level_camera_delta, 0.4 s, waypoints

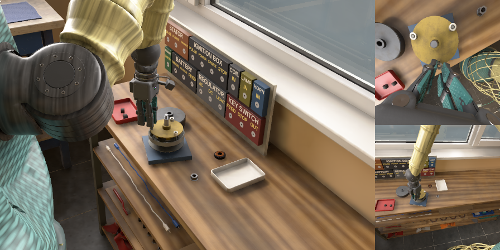R -107 777 1212, 0 100 -1, -32 -1 -95, 13. Base. Camera 898, 1 55 84, 100 -2 0

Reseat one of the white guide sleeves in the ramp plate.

R501510500500500500498 B500500500
